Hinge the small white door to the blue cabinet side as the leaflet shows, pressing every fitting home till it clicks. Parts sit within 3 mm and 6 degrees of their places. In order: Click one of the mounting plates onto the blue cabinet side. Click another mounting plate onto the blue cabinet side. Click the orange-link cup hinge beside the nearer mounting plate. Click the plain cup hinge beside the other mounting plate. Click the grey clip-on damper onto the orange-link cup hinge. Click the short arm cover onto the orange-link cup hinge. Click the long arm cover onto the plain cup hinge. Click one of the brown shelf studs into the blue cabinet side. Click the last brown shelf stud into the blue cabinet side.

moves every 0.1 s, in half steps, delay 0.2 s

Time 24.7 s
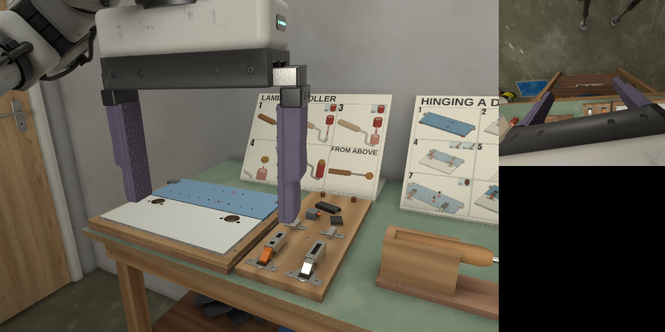C519 R491528301500600500407500536110e433490368

hold
B503502499
B511507495
B521514491
B531521486
B540527483
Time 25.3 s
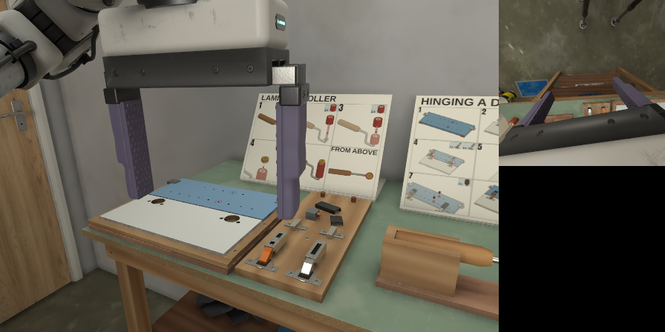C519 R491528303500600500407500537110e433490370

B547531480
B551534478
B554535477
B554535477
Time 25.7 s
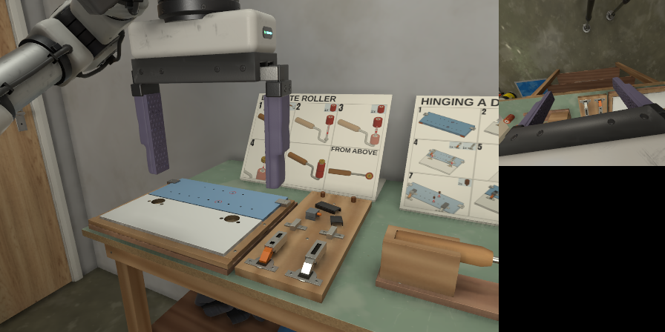C519 R490528320500600500409500542110e436490387

B551533477
B546530479
B540526482
B532521486
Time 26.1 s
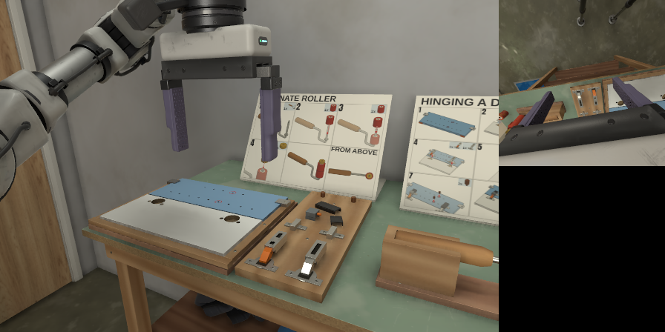C519 R491529340500600499412500548110e441490411

B522515490
B512508495
hold
hold
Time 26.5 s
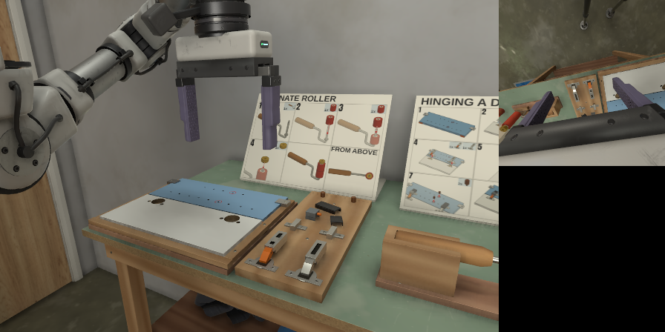C519 R492529351500600499414500552110e446490425

hold
hold
hold
hold
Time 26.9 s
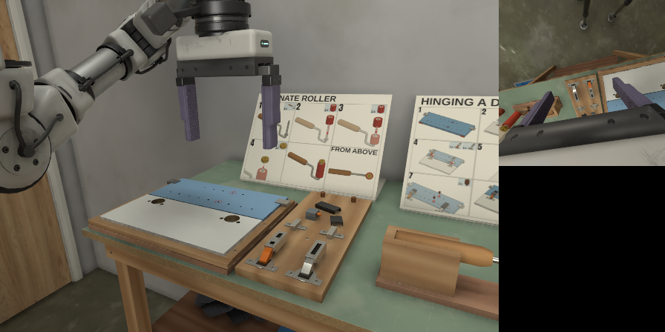C519 R492528350500600500414500552110e446490426

hold
R507508511500500500460
R515518526500500500460
R522528541500500500460
R528536554500500500460
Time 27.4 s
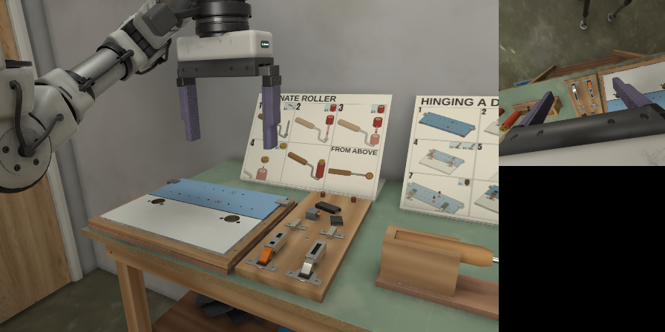C519 R492529351500600500414500552110e446491427

R533544565500500500460
R537548570500500500460
R538548572502500501461e469518516
R538548572e469500509
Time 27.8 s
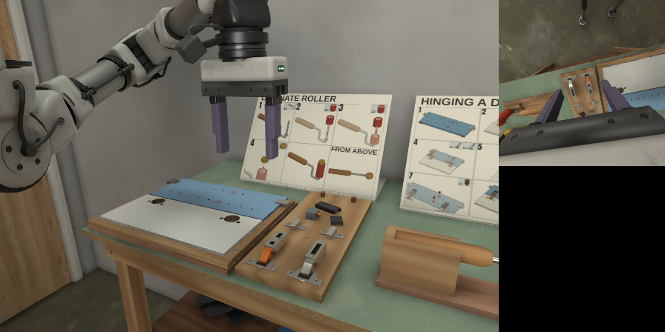C519 R498537362500600499414500552069e443498431

R538546572501500498500e476510509
R539548571
R539548571501498498500
R536548571
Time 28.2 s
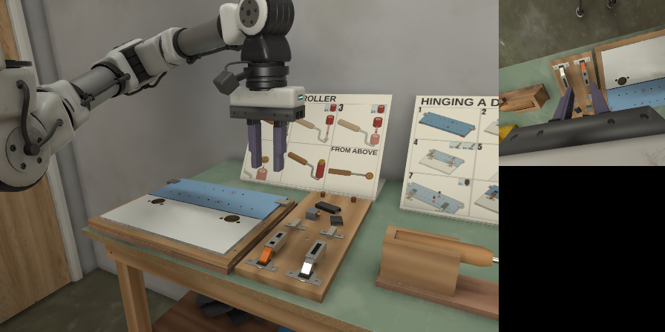C519 R507547378499600499414500552030e437502434

R537550570
R536552567
R534558563
R532562559
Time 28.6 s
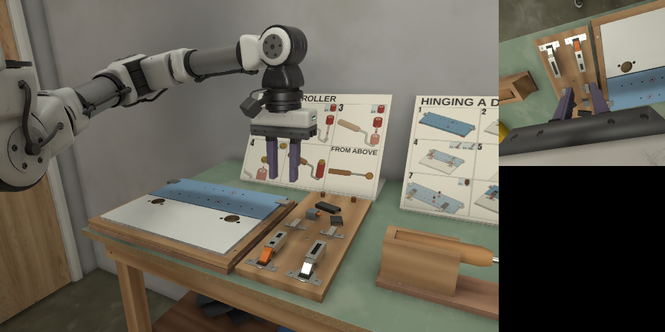C519 R515558393500600499414500551030e436509436

R525562543
R516558528
R508542514
R502528504
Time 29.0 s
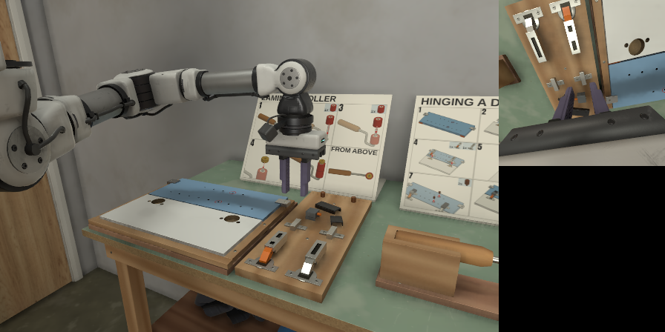C519 R522571405500600499414500551030e437517437

hold
R500504500
R500500500
hold
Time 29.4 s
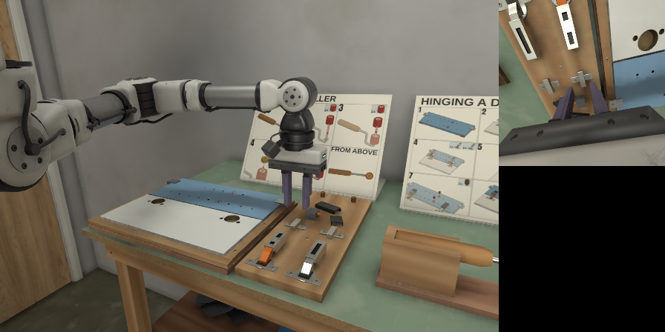C519 R523578407500600500414500551030e437520437

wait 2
R498516499
R497532498
R497540498
R498540499
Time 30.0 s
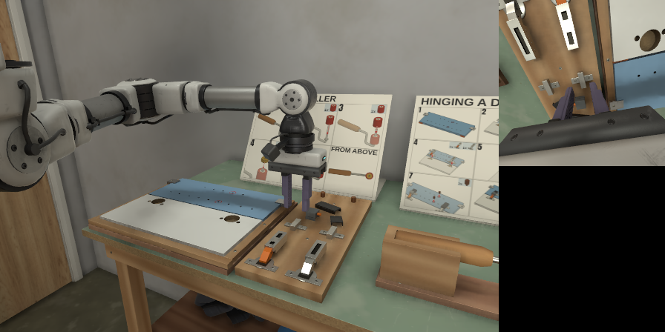C519 R522580407500600500414500551030e437521437

R498534499
R500526500
R500514500
hold
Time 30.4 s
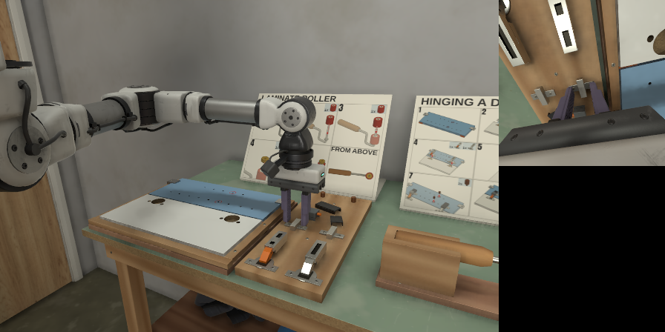C519 R522588406500600500414500551030e437524437

hold
R500500500500500500470
hold
hold
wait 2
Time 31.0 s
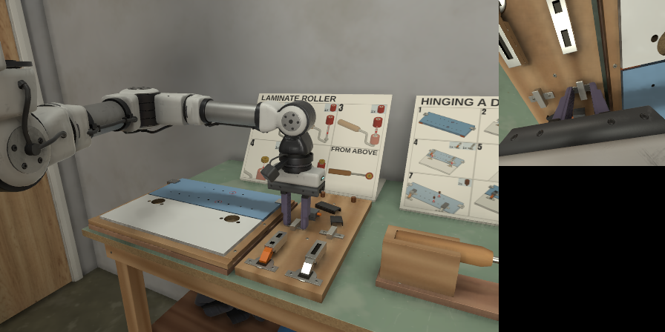C519 R522589406500600500414500551024e437525437

hold
R500496500
R500484500
R497468501
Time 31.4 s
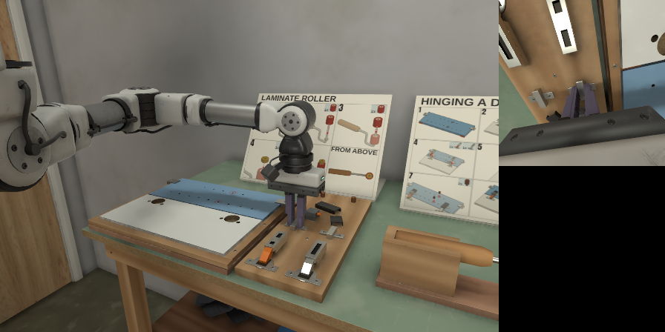C519 R522589406500600500414500551011e437525437

R482456510
R462454524
R438464540
R420478550
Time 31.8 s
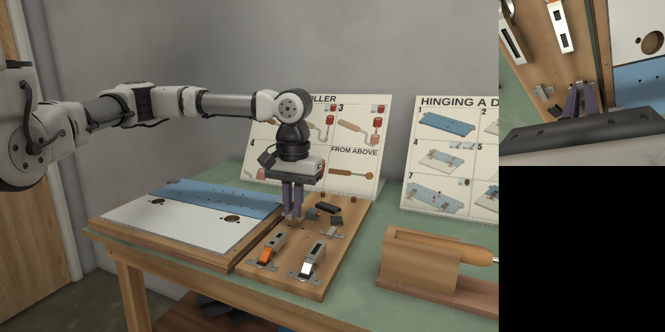C519 R520582408500600500414500551011e435522437

R412490556
R409494557e394508501
R409496557
R411496558
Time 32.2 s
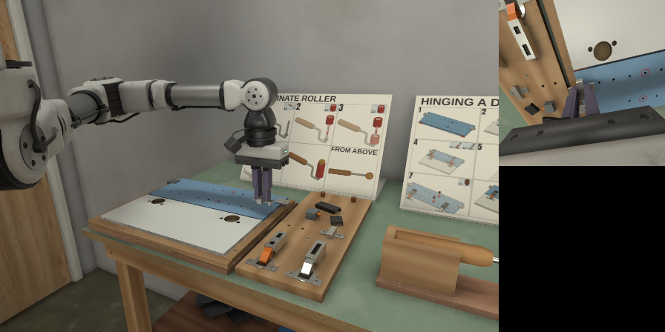C519 R503578419501600500414501551011e417519439

R411496558
R409496557
R409496557
R409496557
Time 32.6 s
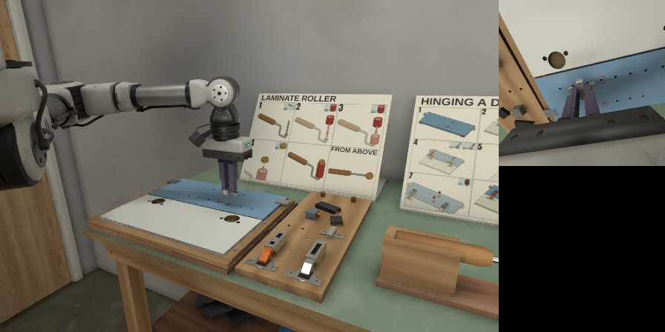C519 R483577432501600500414501551011e395521437

R411494558
R411496558
R412500556
R414506555
